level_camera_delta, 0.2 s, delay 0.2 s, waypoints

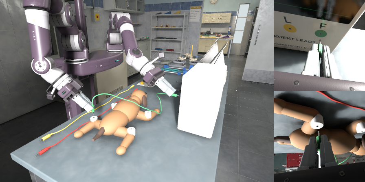R -189 304 605, 65 76 1, -3 1 100, 11. L 143 262 660, 70 58 -42, -51 0 -86, 11. Base. Camera 1257, 0 36 93, 100 0 0

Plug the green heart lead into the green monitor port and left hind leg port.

R500512499499500500490 L513497493500499500489 B501501501
